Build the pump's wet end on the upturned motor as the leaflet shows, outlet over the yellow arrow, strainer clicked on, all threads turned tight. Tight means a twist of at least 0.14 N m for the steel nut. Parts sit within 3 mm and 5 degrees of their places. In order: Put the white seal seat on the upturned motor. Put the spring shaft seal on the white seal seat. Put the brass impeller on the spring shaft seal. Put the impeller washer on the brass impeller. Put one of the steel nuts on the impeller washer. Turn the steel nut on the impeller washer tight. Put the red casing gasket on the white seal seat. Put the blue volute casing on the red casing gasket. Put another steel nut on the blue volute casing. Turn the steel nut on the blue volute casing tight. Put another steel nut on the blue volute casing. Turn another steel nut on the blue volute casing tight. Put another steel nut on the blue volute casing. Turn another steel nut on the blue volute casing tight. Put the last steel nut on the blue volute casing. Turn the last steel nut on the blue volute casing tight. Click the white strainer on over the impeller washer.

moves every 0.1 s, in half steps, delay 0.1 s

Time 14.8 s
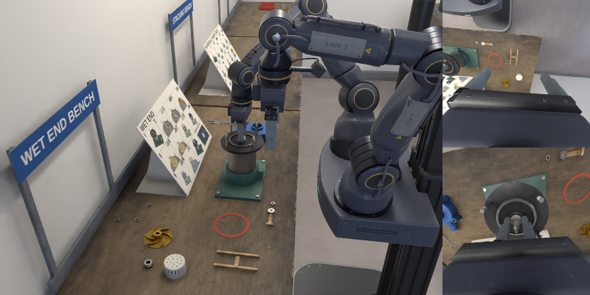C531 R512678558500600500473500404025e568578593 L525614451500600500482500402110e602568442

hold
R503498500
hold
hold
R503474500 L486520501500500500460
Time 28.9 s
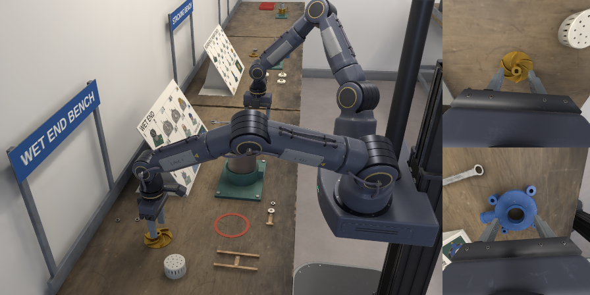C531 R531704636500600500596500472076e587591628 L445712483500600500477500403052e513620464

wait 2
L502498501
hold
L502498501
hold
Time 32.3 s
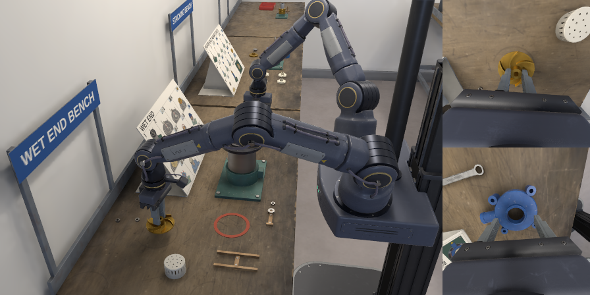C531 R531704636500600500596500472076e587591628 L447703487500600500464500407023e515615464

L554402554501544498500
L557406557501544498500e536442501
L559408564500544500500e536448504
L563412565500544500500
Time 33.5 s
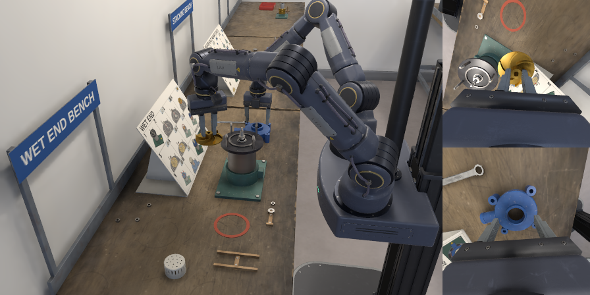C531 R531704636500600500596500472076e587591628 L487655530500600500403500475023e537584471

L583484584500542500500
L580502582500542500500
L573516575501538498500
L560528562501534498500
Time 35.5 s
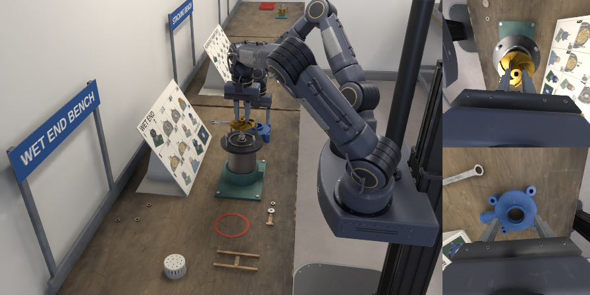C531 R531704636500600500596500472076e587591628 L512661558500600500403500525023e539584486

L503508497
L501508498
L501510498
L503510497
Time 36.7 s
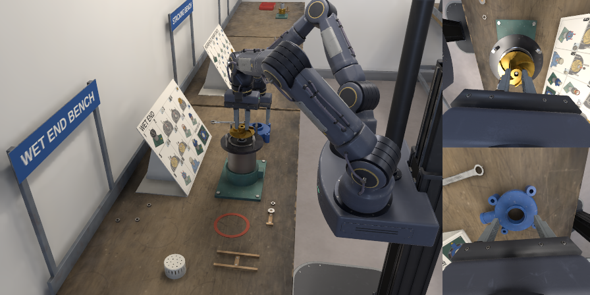C531 R531704636500600500596500472076e587591628 L512668558499600500403499525023e536587486

L503510497
L503510497
L503510497500500500515
hold
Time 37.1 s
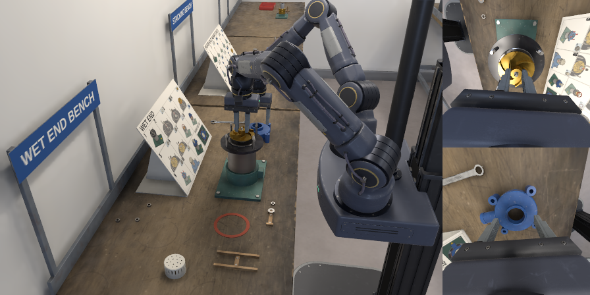C531 R531704636500600500596500472076e586591628 L512671558500600500403499525023e536587487

L503500497
hold
hold
hold
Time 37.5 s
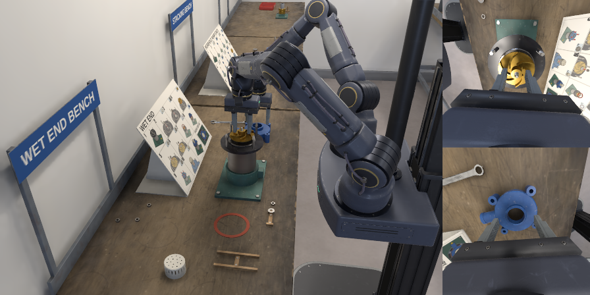C531 R531704636500600500596500472076e586591628 L512672558500600500403500525038e535587487

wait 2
L501476496
L502454494500502500514
L503444484500506500500
L507456469500514500500
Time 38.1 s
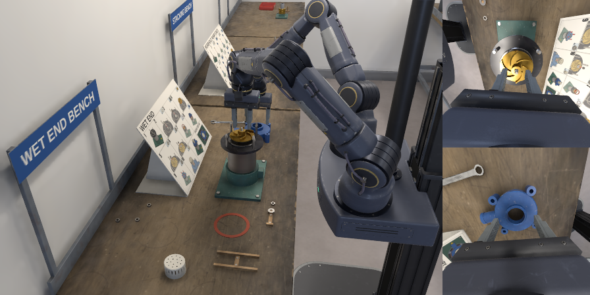C531 R531704636500600500596500472076e586591628 L512666557500600500403500526038e537586486

L510472444500526500500
L516488417500538500500
L521510398500548500500
L526530392500554500500
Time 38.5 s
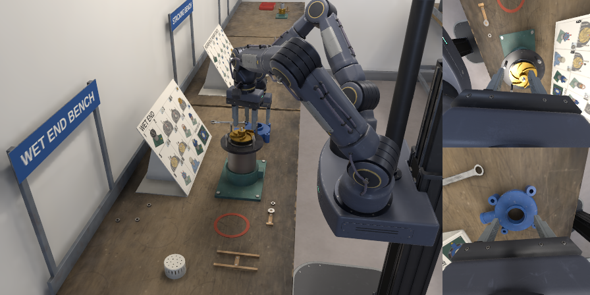C531 R531704636500600500596500472076e586591628 L514661545499600500411499546052e540581476

L529550392498558499500
L531564399498558499500
L534578411500558500500
L534586424500556500500
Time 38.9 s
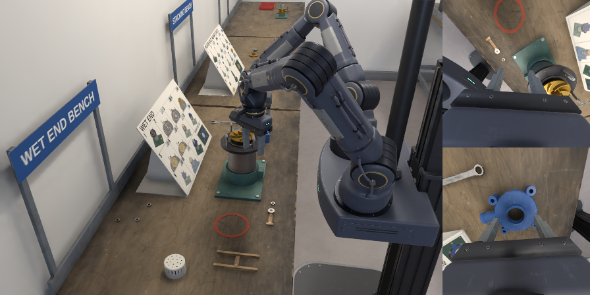C531 R531704636500600500596500472076e586591628 L520673523500600500437500578052e544579459

L535596438500556500500
L536602450500556500500
L535600467500554500500e450542501
L535600477500552500500
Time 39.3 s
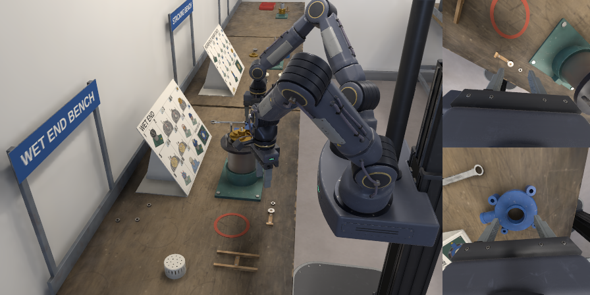C531 R531704636500600500596500472076e586591628 L527693511500600500474500596052e541583453

L530588489500544500500
L524572496500536500500
L517550501500526500500
L513536503500518500500
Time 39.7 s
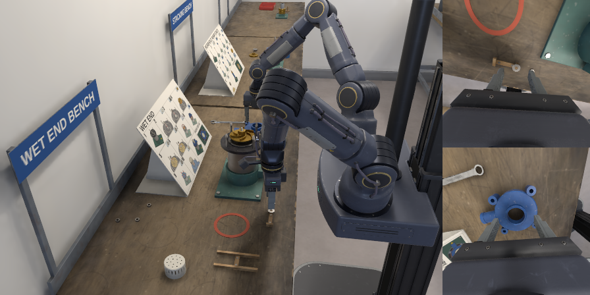C531 R531704636500600500596500472076e586591628 L533711509500600500504500600052e530592457

L507518501
hold
hold
hold
L500502497500500500488
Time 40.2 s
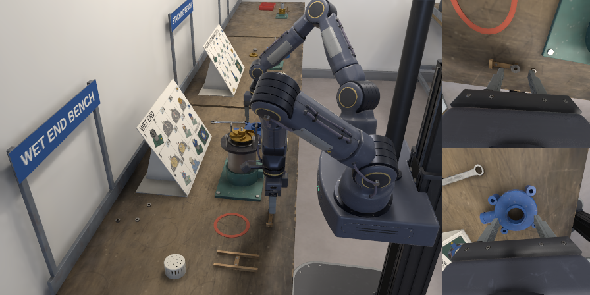C531 R531704636500600500596500472076e587591628 L534714510500600500509500600052e527595460

L500506497
L500510497
L500510497
L501510496
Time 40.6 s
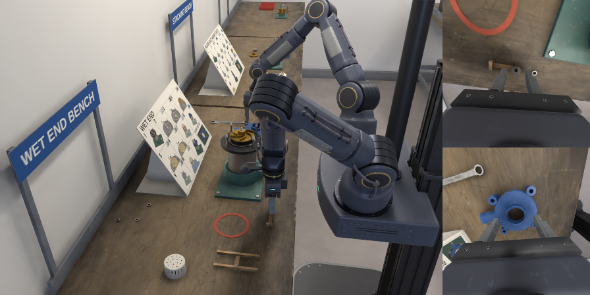C531 R531704636500600500596500472076e586591628 L534716510500600500509500600040e526596461

L503510497
L501510498
L501508498
L500504497502498501500
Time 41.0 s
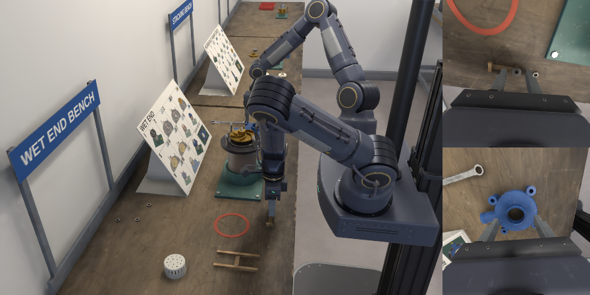C531 R531704636500600500596500472076e586591628 L534718509501600500509500600040e525598462

L501502498
hold
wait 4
L502500501
hold
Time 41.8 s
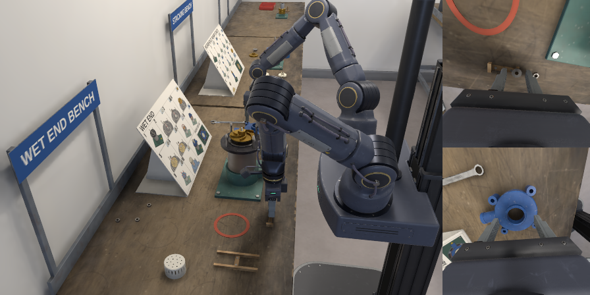C531 R531704636500600500596500472076e586591628 L534719509500600501508499600040e525598462

hold
hold
L501498498500500500478
hold
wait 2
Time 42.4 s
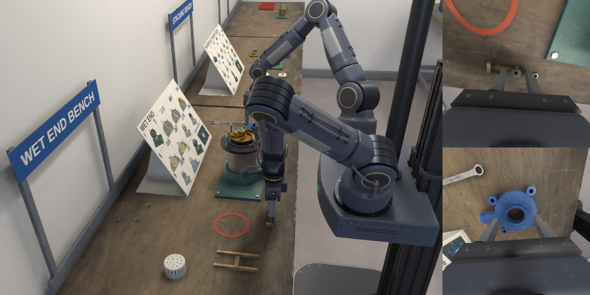C531 R531704636500600500596500472076e586591628 L534719510500600501509499600040e525598462

hold
hold
L501490498
L498464499500500500497
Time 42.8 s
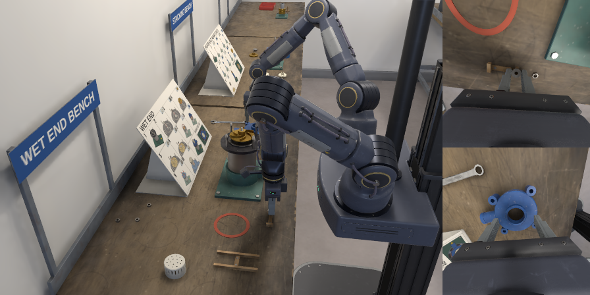C531 R531704636500600500596500472076e586591628 L534719510500600501509499600021e525598462

L492432504499500502497
L483404512499500502497
L472388521
L465382530501498498500
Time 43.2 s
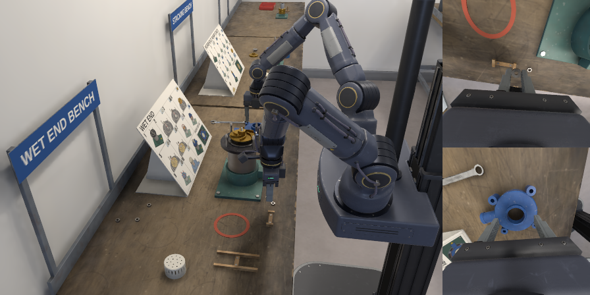C531 R531704636500600500596500472076e587591628 L531703512499600500508500600021e532591457

L461386541
L458388551
L456394560
L456402572500498500500
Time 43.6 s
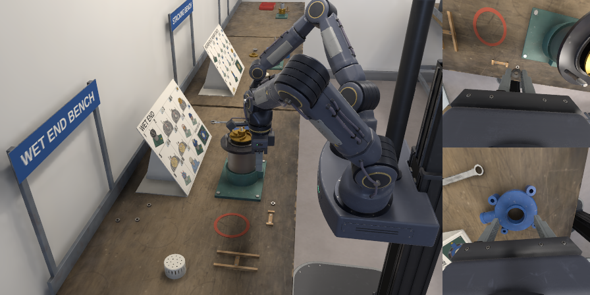C531 R531704636500600500596500472076e586591628 L522679521500600501508499600021e540584453

L460416583e471514554
L464434597
L470456605
L480482606
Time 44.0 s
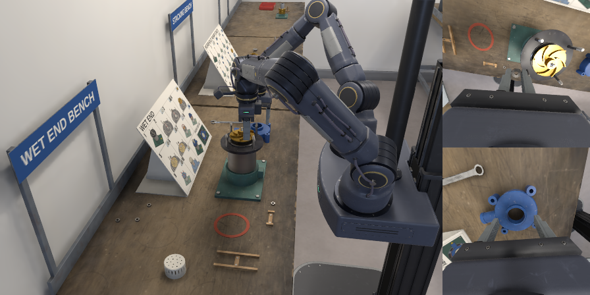C531 R531704636500600500596500472076e586591628 L514663539500600501507499600021e536585463

L492502589499498502500
L498510566
L500510541
L500506518
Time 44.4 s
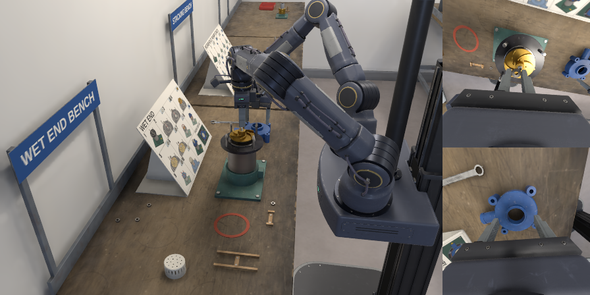C531 R531704636500600500596500472076e586591628 L512663557500600499506501600021e531591481

hold
hold
L503498497
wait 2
L501496496
hold
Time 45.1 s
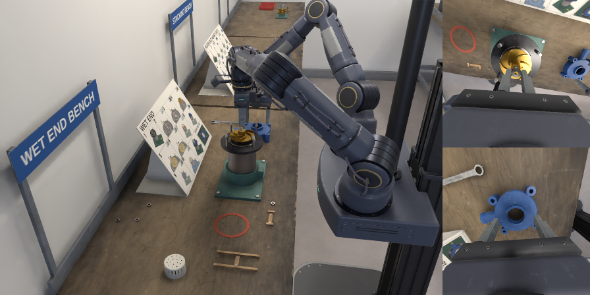C531 R531704636500600500596500472076e586591628 L512664558500600500506500600021e531592483

L503498497
hold
hold
L503508497
L503518497
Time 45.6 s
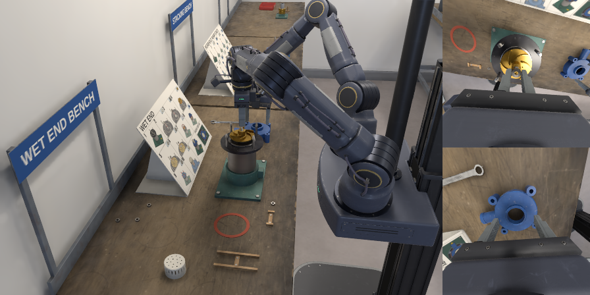C531 R531704636500600500596500472076e586591628 L512664558500600500506500600021e531591483

L503520497
L503518497
L501516498
L501516498500500500513
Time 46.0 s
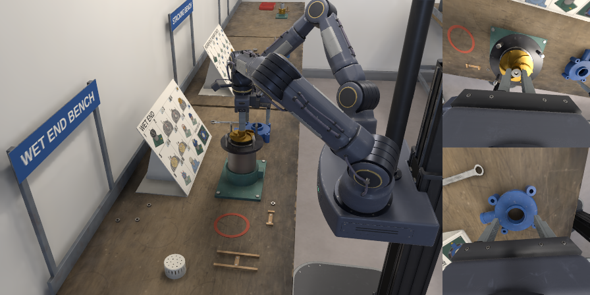C531 R531704636500600500596500472076e586591628 L512668558500600500506500600021e530592483

L503510497
hold
hold
hold
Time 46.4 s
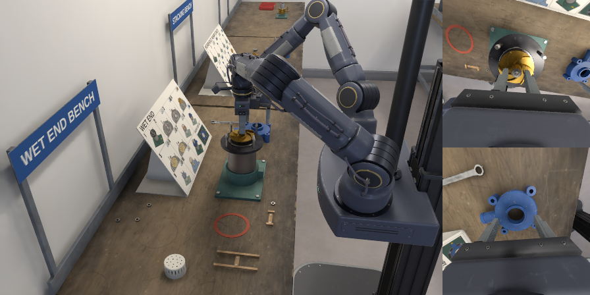C531 R531704636500600500596500472076e586591628 L512670558500600500506500600034e529593483

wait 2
L501476496
L500454490500498500508
L502452476500484500500
L503470456501468498500
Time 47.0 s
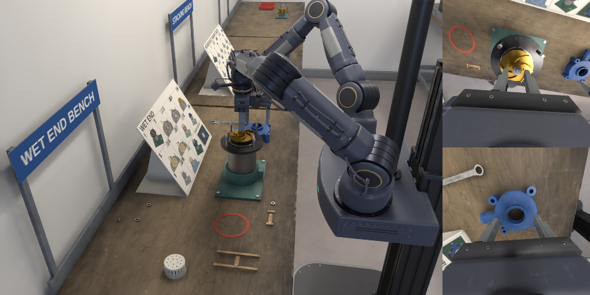C531 R531704636500600500596500472076e586591628 L512665557500600500506500600034e530591482

L503492430500448500500
L507510410500432500500
L515530401500422500500
L519548402500418500500
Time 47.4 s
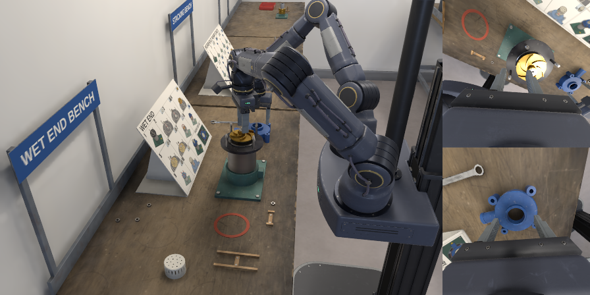C531 R531704636500600500596500472076e586591628 L512663544500600500471500596042e536585472

L524564411500416500500
L529576420500414500500
L536586437500414500500
L543594448500412500500e499500504
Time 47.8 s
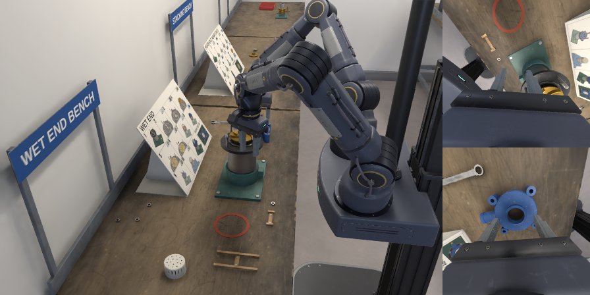C531 R531704636500600500596500472076e586591628 L517676526500600500421500562042e543579462

L545596467500414500500e487508525
L549600478500414500500e481512552
L548592495500420500500e480514572
L547584505500426500500e483516587
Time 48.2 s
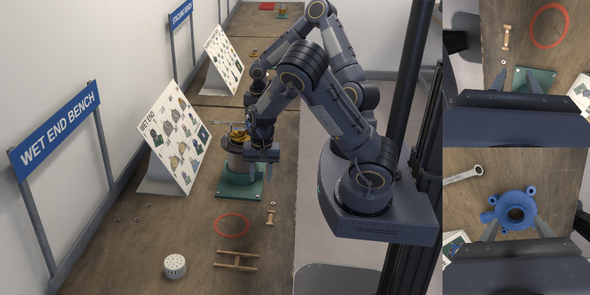C531 R531704636500600500596500472076e586591628 L526697518500600500400500503042e542580467

L541570510500438500500e490518588
L532554511500450500500e496516580
L524538509500462500500
L518526507500474500500
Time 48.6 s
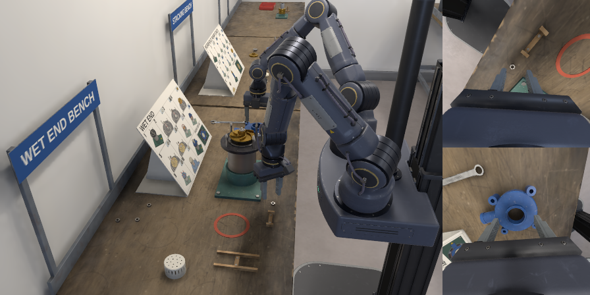C531 R531704636500600500596500472076e586591628 L535712520500600500410500457042e539584485

L510514503502486501500
hold
hold
hold
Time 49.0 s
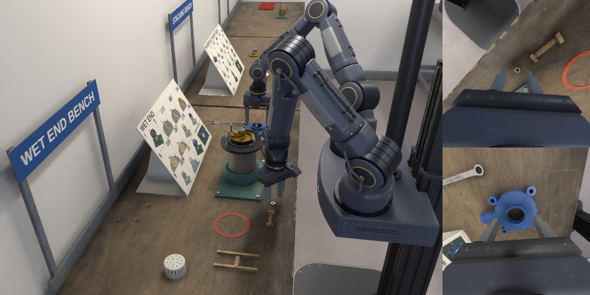C531 R531704636500600500596500472076e586591628 L537716521499600500416500446042e540585492

L501500498500494500488
L500502497500480500500
L500506497500464500500
L500508497501450498500
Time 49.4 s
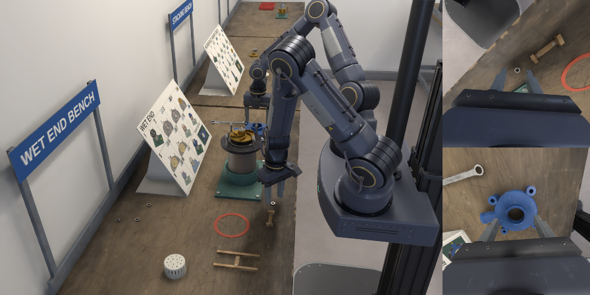C531 R531704636500600500596500472076e586591628 L537716521500600500419500441042e540585493

L500508497500444500500
L500508497500448500500
L501510498500462500500
L500512497500476500500
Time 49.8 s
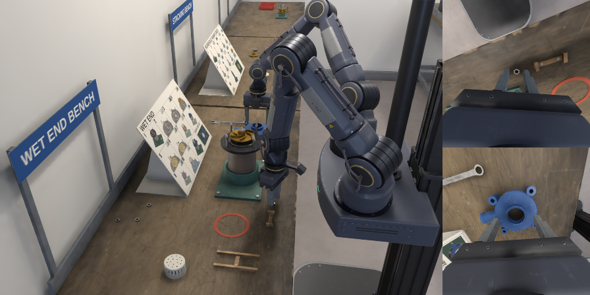C531 R531704636500600500596500472076e586591628 L536718521500600500446500416030e542585497

L500510497500488500500
L501508498502494501500
L501506498
L501502498500500500500
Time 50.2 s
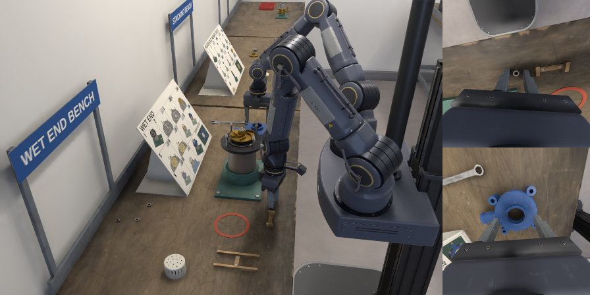C531 R531704636500600500596500472076e586591628 L536721521500600500457500410030e542587500

hold
hold
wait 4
L501500498500500500480
hold
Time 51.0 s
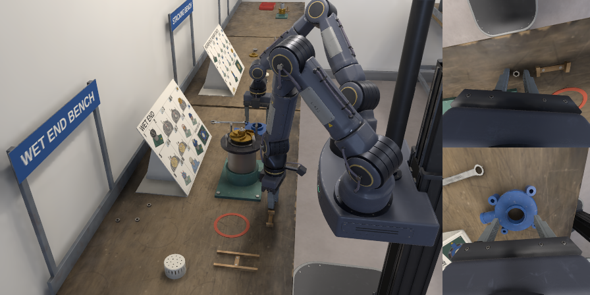C531 R531704636500600500596500472076e586591628 L536721521500600500457500410030e542587501

hold
hold
L501498498500500500497
hold
L501492498502498501500
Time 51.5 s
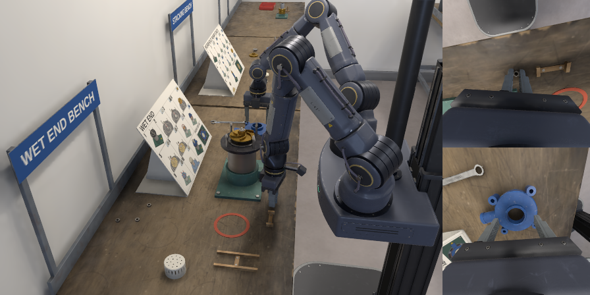C531 R531704636500600500596500472076e586591628 L536721521500600500457500410012e542587501

L501470498502494501500
L503444500500484500500
L503420500500466500500
L502402501500450500500
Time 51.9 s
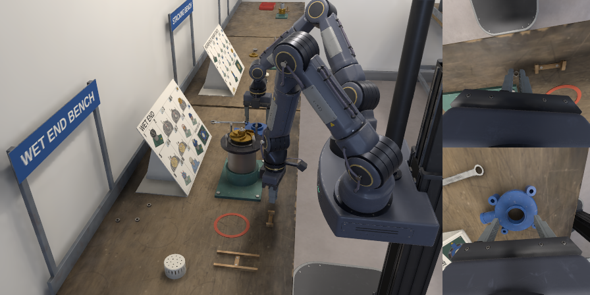C531 R531704636500600500596500472076e586591628 L536715521500600500462500407012e545583496

L502390507498440499500
L503380513498430499500
L502380517500428500500
L501378524500426500500
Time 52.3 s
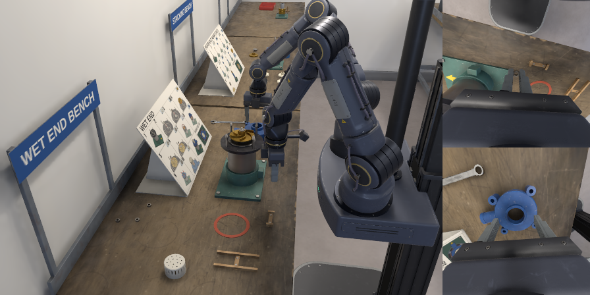C531 R531704636500600500596500472076e586591628 L536693523500600500503500400012e559571483

L498382534501426498500
L494390545500428500500
L487406557500432500500
L478424567500436500500e500504534
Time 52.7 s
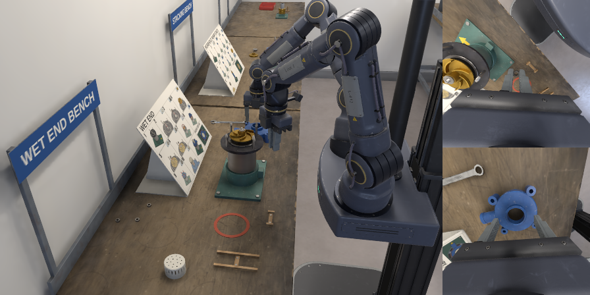C531 R531704636500600500596500472076e586591628 L536668530500600500553500415012e571565475

L465452574500440500500
L452480574500440500500
L439504571500440500500
L432518563500444500500
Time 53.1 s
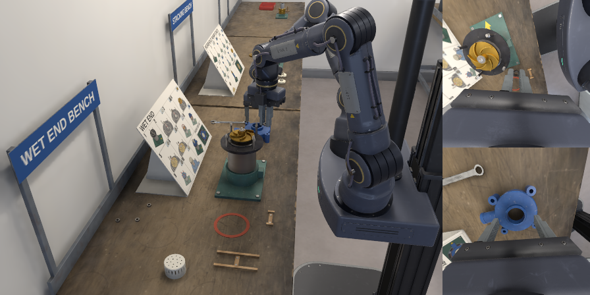C531 R531704636500600500596500472076e586591628 L529657545500600500585500448012e570567486

L435524550502450501500
L446524534500458503500
L461518519500470503500
L474512512502480501500
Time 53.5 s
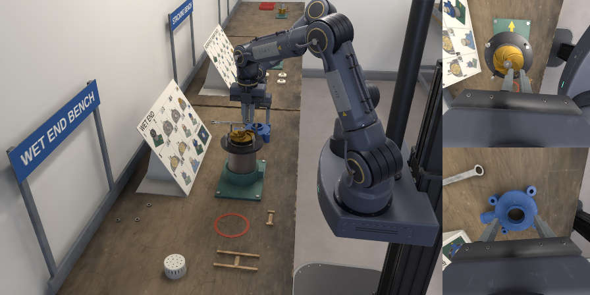C531 R531704636500600500596500472076e586591628 L516661556501600500598499482012e563574501

L489506504
hold
hold
hold
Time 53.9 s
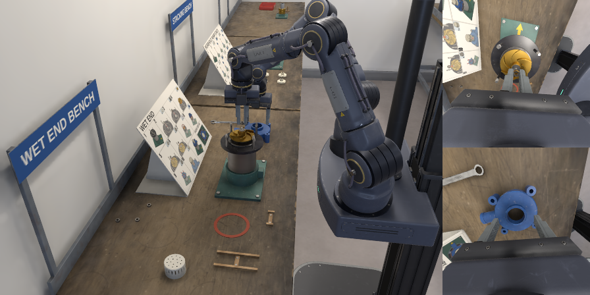C531 R531704636500600500596500472076e587591628 L512663558500600500600500490012e561576504

L501500498500482500500
L501504498500460500500
L501506496500442500500
L501508496500436500500
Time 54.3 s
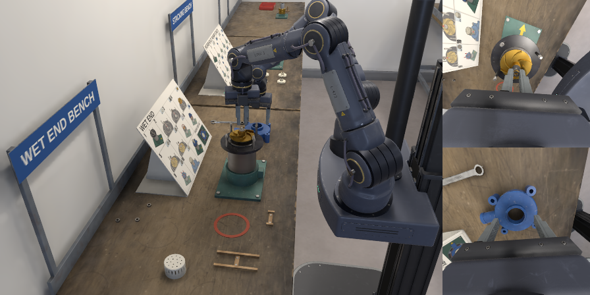C531 R531704636500600500596500472076e586591628 L512664558500600500600500509012e562576505

L501508496500442500500
L501508498499456502500
L500508497500476500500
L503510497500490500500
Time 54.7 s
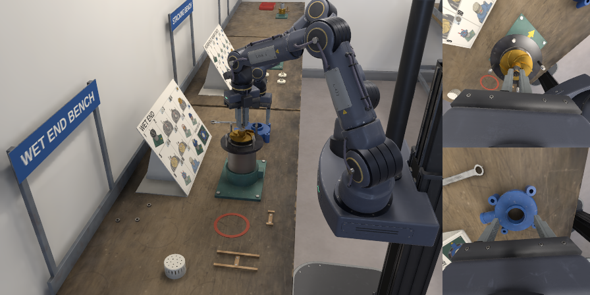C531 R531704636500600500596500472076e586591628 L512666558500600500589500545012e565577508

hold
L503502497
hold
hold
L503500497500550500500
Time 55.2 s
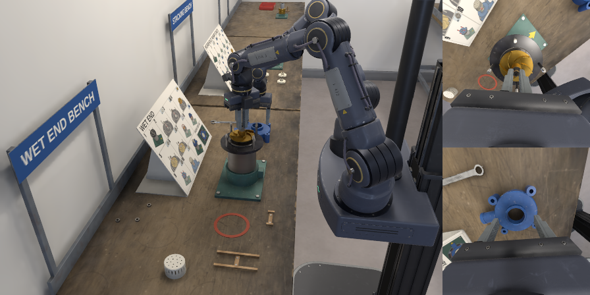C531 R531704636500600500596500472076e586591628 L512667558500600500588500547012e565577509

L503500497500598500500
L503500497500620500500
L503500497500622500500
L503500497500620500500
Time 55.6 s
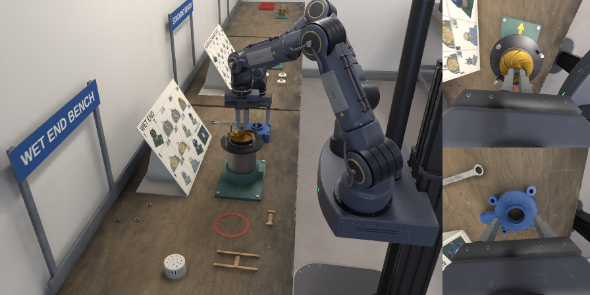C531 R531704636500600500596500472076e586591628 L512667558500600500598500482012e561577505

L503500497500620500500
L503500497498622499500
L503500497498620499500
L503500497500620497500
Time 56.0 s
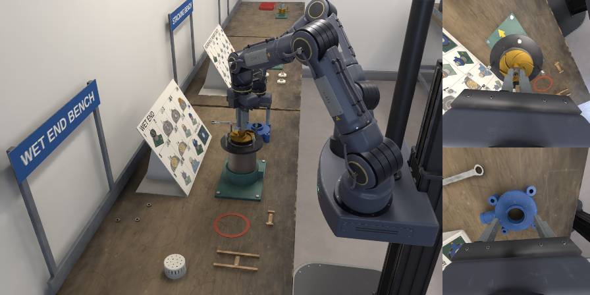C531 R531704636500600500596500472076e587591628 L512667558499600500548500412012e555577500

L503500497501620498500
L503500497500622500500
L503500497500622500500
L503500497498620499500
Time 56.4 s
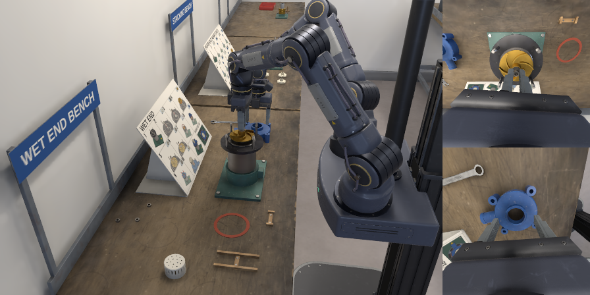C531 R531704636500600500596500472076e587591628 L512667558499600500463500407012e549579495

L503500497498622499500
L503500497500620500500
L503500497500620500500
L503500497500622500500
